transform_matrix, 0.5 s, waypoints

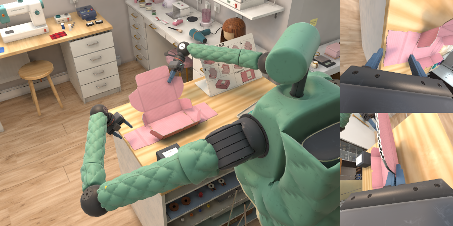R 938 21 175, -33 70 -63, 90 3 -44, 3. L 778 378 70, 2 -54 -84, 2 -84 54, 70. Base. Camera -520 751 1251, 70 -35 -63, -48 -88 -4
right matrix: 0.291 0.897 -0.333 0.938 0.715 0.028 0.699 0.021 0.636 -0.441 -0.633 0.175; gripper: 0.003
left matrix: 1.000 0.019 0.016 0.778 0.024 -0.839 -0.544 0.378 0.003 0.544 -0.839 0.070; gripper: 0.070
base: 0.000 0.000 0.000

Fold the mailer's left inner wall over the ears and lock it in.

right matrix: 0.289 0.899 -0.330 0.938 0.716 0.026 0.698 0.021 0.635 -0.438 -0.636 0.205; gripper: 0.000
left matrix: 1.000 0.023 0.019 0.776 0.030 -0.707 -0.706 0.367 -0.002 0.707 -0.708 0.043
base: 0.000 0.000 -0.001
